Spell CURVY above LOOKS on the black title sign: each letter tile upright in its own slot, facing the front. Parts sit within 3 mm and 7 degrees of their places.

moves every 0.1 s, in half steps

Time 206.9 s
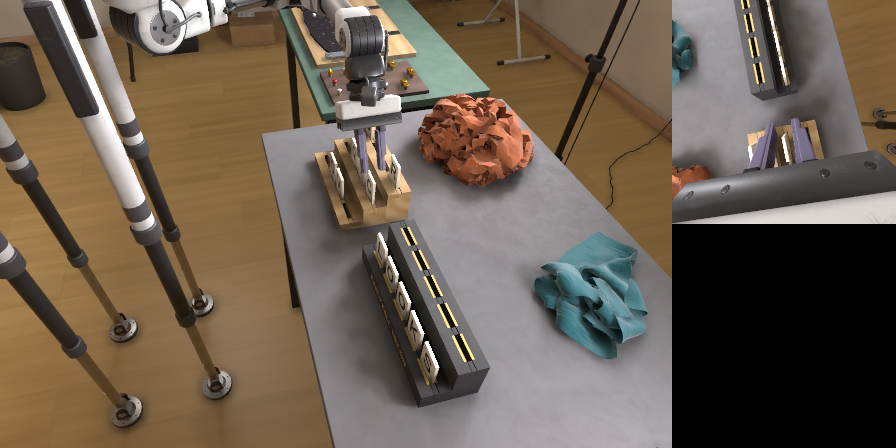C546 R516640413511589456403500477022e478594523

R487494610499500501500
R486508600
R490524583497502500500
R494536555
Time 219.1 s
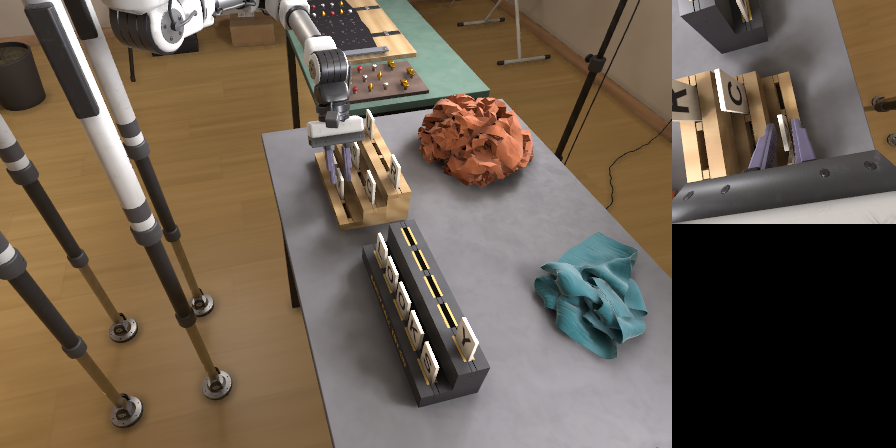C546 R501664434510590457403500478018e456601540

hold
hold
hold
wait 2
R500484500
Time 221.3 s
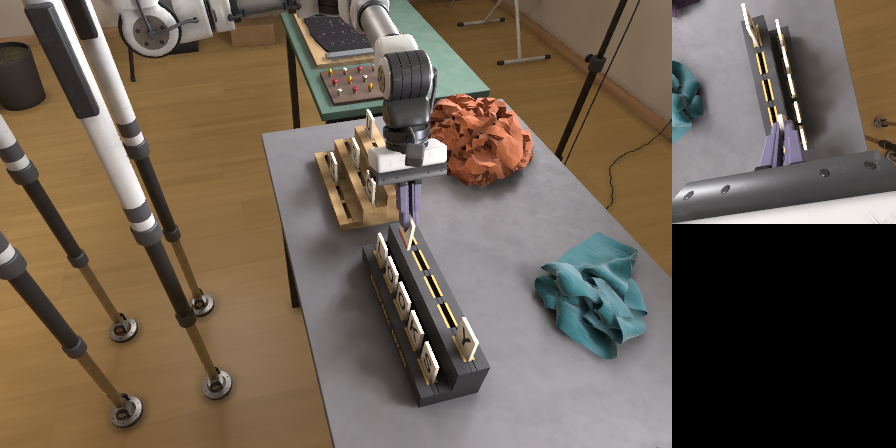C546 R527637375508593464403500477005e499583483

R546492400503500500500
R548496399503500500500
R548500401503500500500
R540508411504500499500
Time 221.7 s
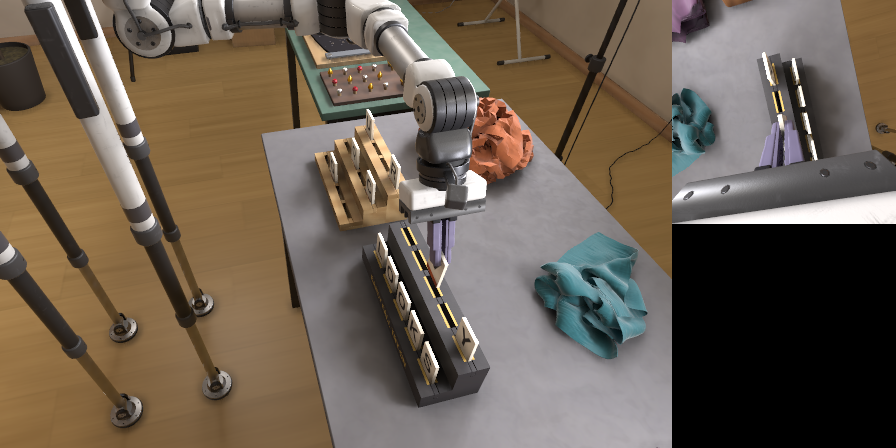C546 R536636354507594467403499478005e502583458

R534514428
R524522453
R515524478
R507518493
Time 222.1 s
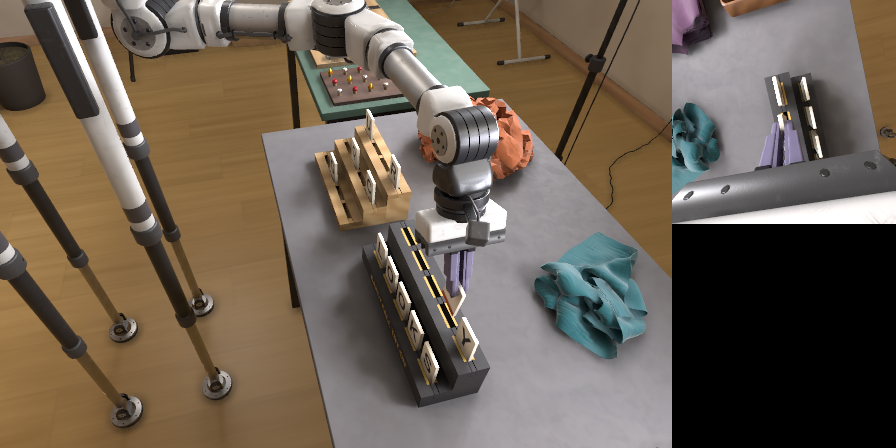C546 R541640343507594468403500478005e500585444

R503508500
hold
hold
hold
R500512497
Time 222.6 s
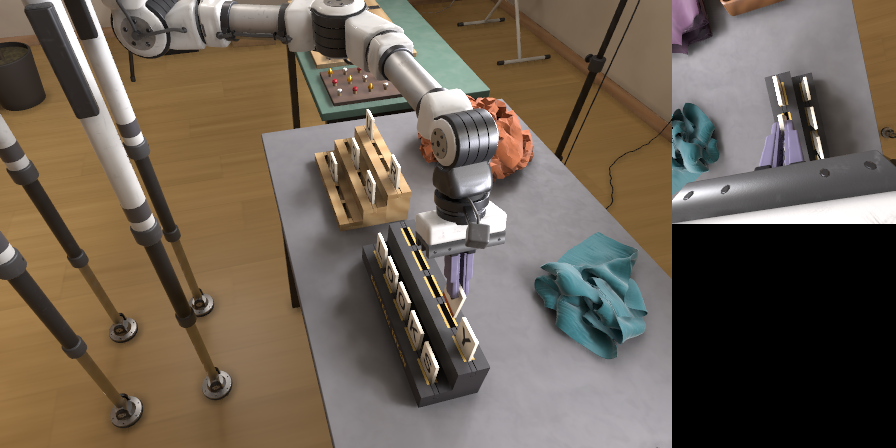C546 R542641343508594468403500478005e500586444

R500526494
R500530492
R502524493
R500516497496500498500
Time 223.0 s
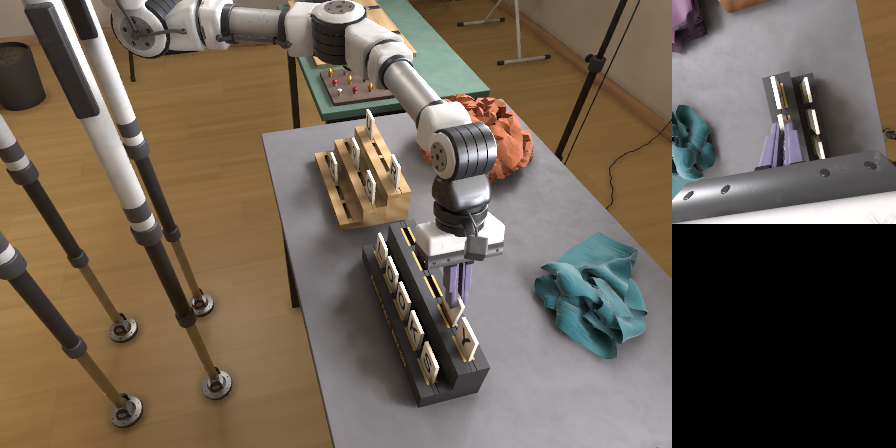C546 R542645342507594468403500478005e500588443

R500516503489500497500
R500518506483500497500
R498520507482500495500
R498512507489500497500
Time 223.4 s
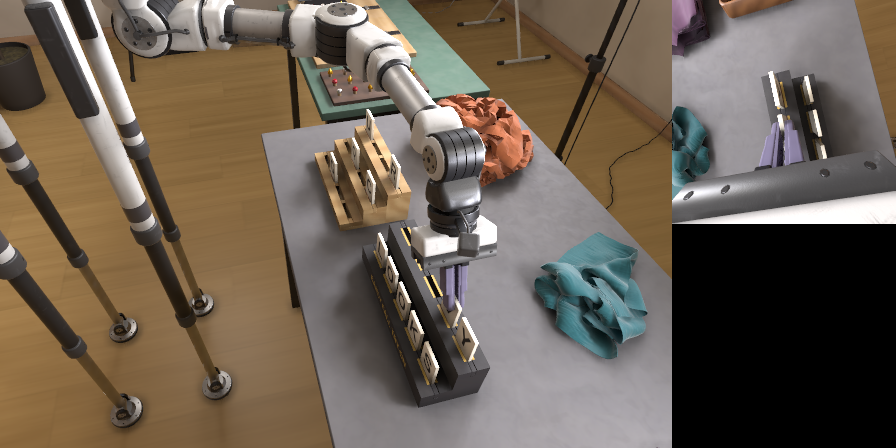C546 R542649343509591460403500477005e501592450

R500504503
hold
hold
R500504500500500500512
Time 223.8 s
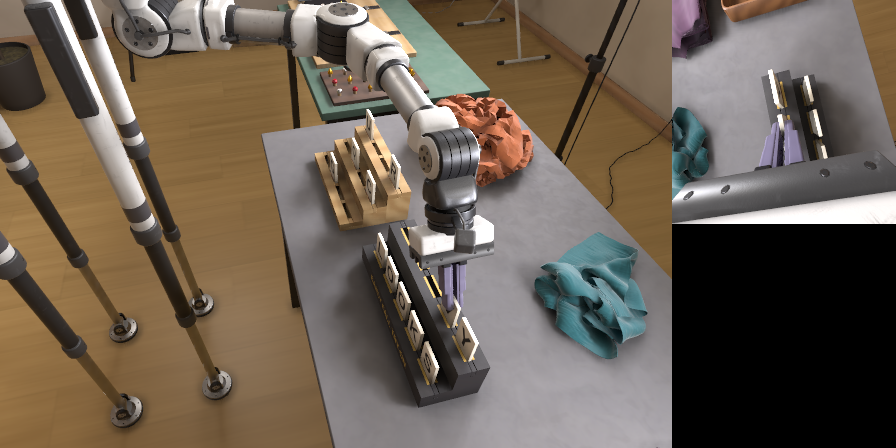C546 R541649343510590457403500477005e501593451

hold
hold
hold
hold
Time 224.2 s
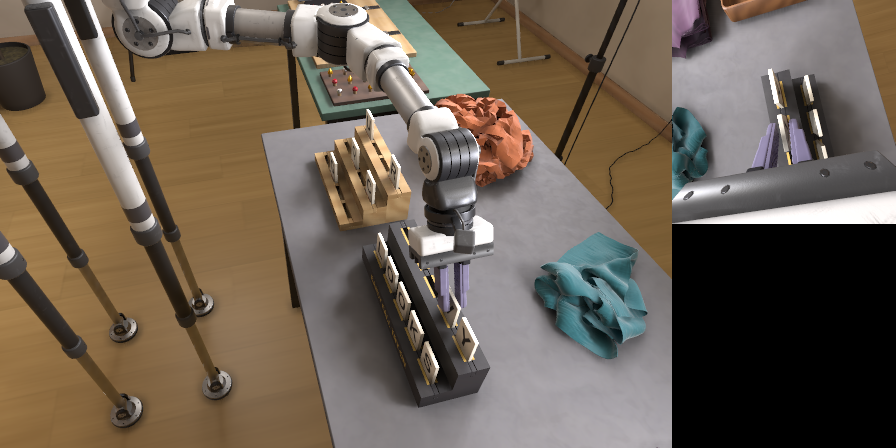C546 R541650343510590457403500477017e501593452

hold
R500490500
R500474500
R498454513
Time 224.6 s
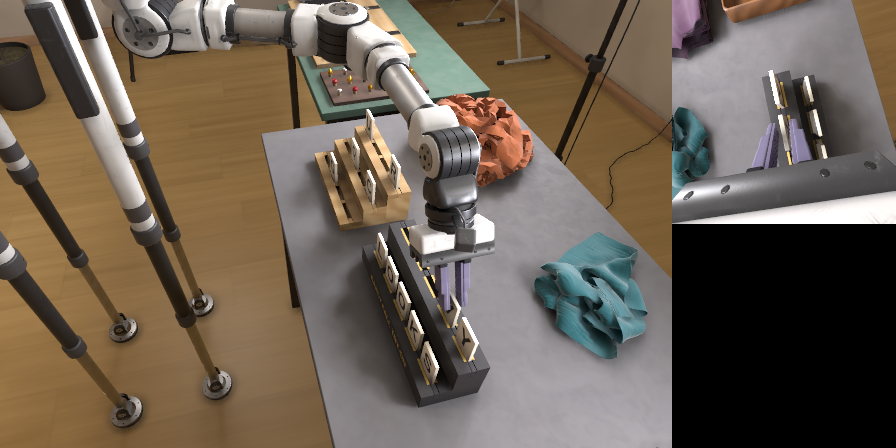C546 R541649343510590457403500477017e501592452

R493438537
R490436566500500500505
R487448589
R483464605e494488609
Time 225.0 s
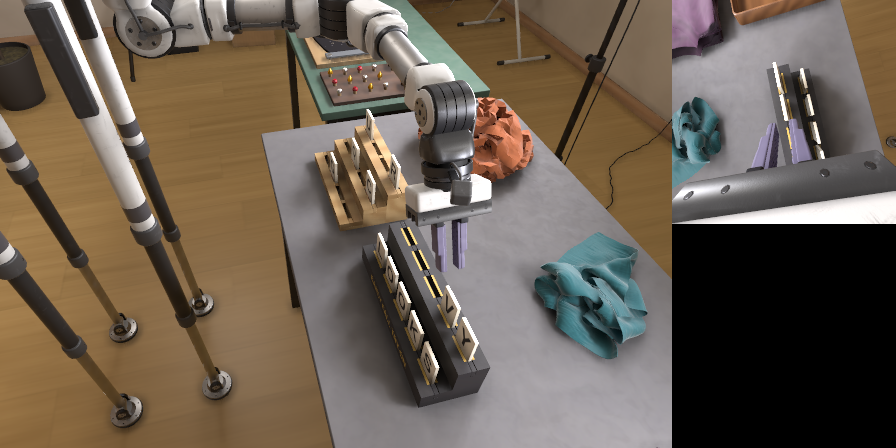C546 R540636355511590457403501477017e502585464

R481474612499500501500
R481482615
R481488615
R481492615
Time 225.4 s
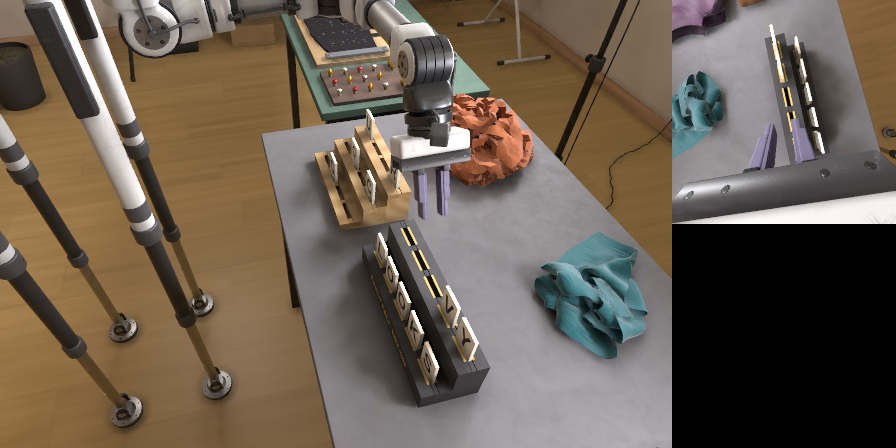C546 R536631377511589456403501477022e498585487

R481492615
R481494615
R481494615499502501500
R483500614
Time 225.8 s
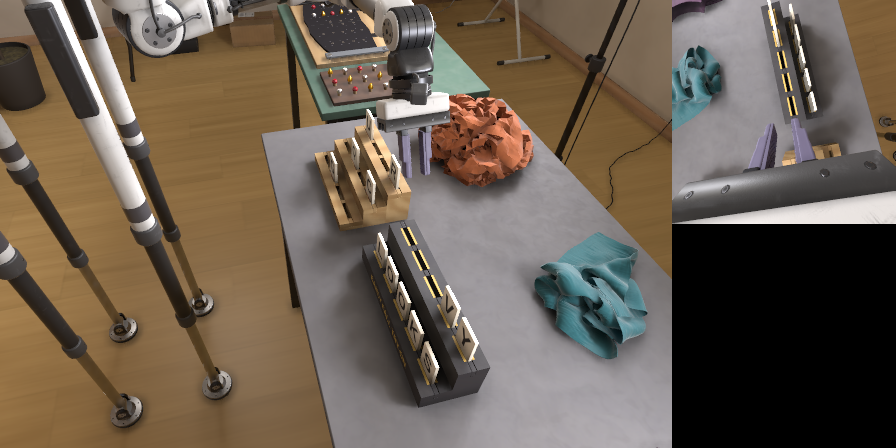C546 R532630401511589456403501477022e489585508

R483508614
R485520604
R487534586
R491542558
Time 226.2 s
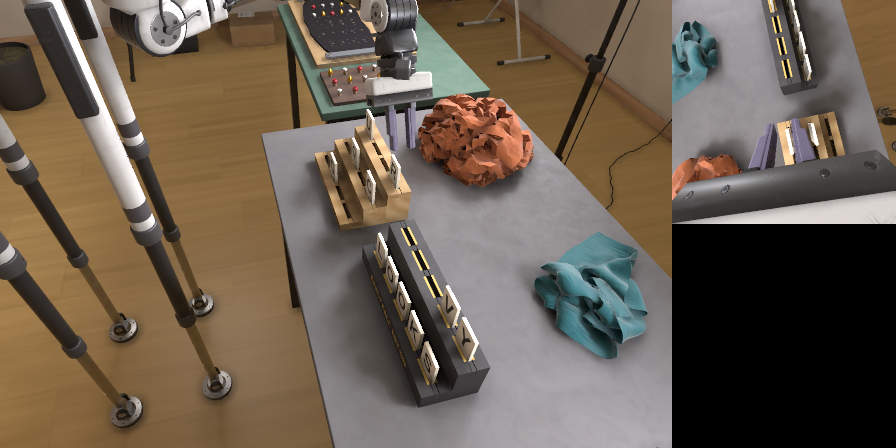C546 R529632420511589455403501478022e477589525

R496542528
R500530508
R500514500
hold
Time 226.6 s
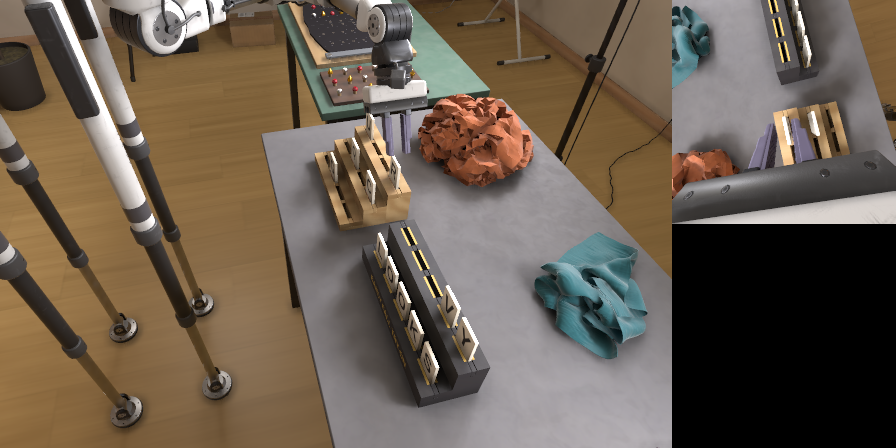C546 R529640425510589456402500478022e474592527

hold
R500500500
R500502500
R499512501497500500500e497518500
R499524501
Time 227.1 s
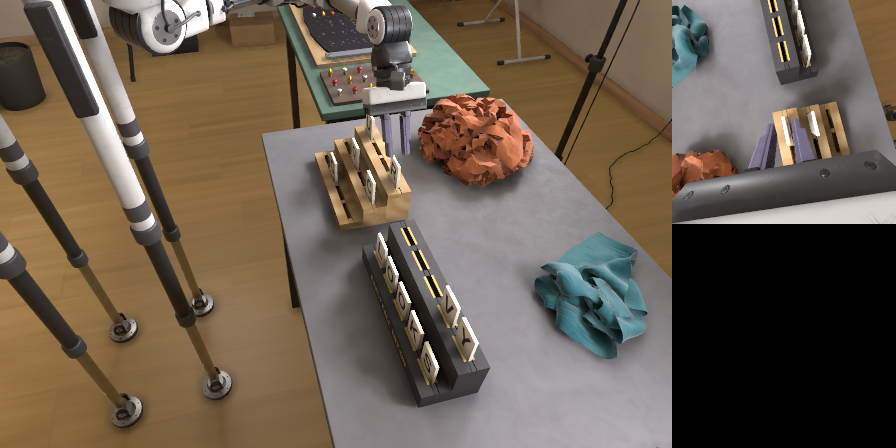C546 R528640425510589455402500478022e474593527

R500536503497498500500
R500542500
R500536500
R500524500
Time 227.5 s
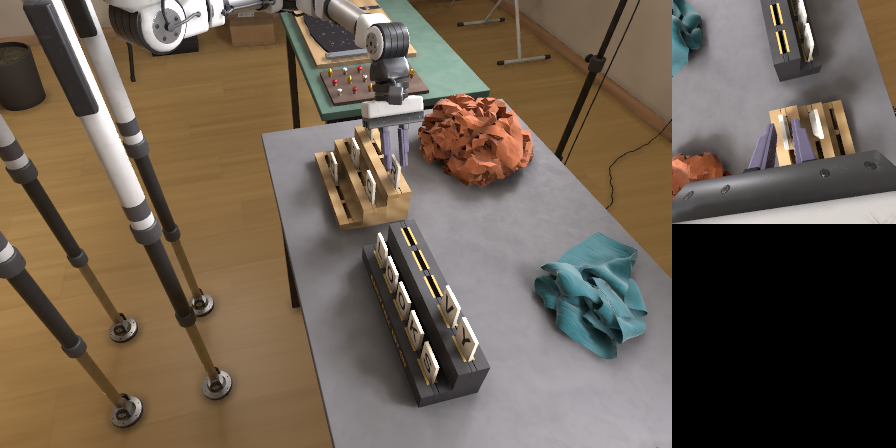C546 R528648425511588454403500477022e473598528

R500512500
hold
hold
R500500500500500500478
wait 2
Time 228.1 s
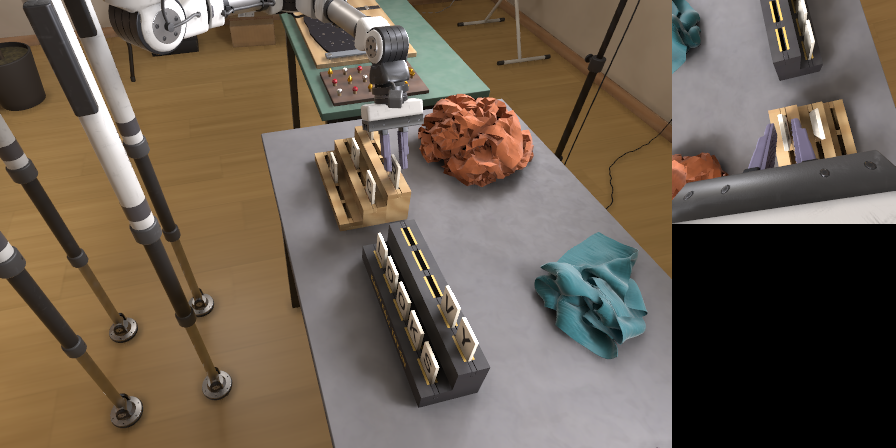C546 R528649425511588454403500477022e473599528

hold
hold
hold
hold
hold
